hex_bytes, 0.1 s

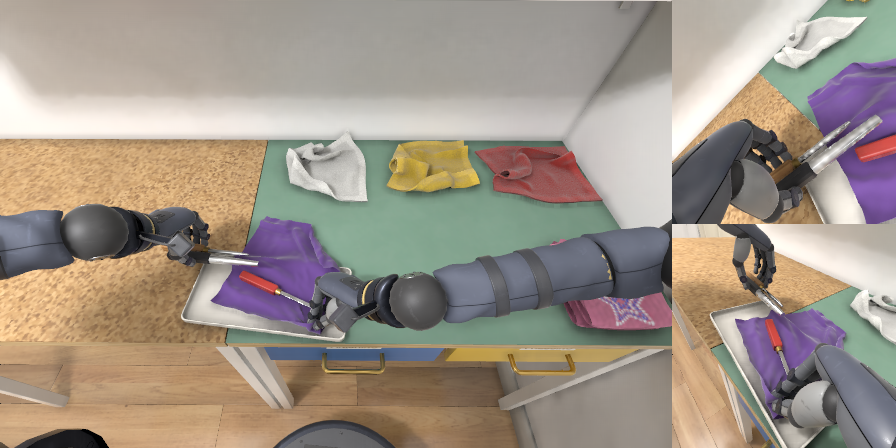R -35 558 221, -40 88 -23, -49 0 87, 0, tips 14 40 125, 21 50 125, 4 48 126, -13 47 122, -28 49 109. L -274 531 350, 0 100 0, -20 0 -98, 30, tips 16 -24 124, 21 -70 126, 4 -69 125, -13 -68 122, -27 -66 110. Base. Head 5 52. Camera 1401, 0 79 62, 100 0 0

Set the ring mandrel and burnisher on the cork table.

800800800800800800FFC80080080080080080080080080080080080080080080072177381A800800800D76800800800800800800800800800800800800800800800800800800800800
